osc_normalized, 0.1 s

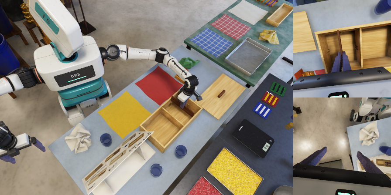R 420 -336 244, 0 0 -100, 0 100 0, 128. L 433 561 122, 0 0 -100, 36 -93 0, 5. Base. Camera 899 41 1211, -48 25 -84, 42 91 4

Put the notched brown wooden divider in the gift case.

[0.000, 0.000, 0.000, 0.000, 0.000, 0.000, -1.00, -0.002, -0.004, -0.014, 0.000, 0.000, 0.000, 1.00, 0.000, 0.000, 0.000]
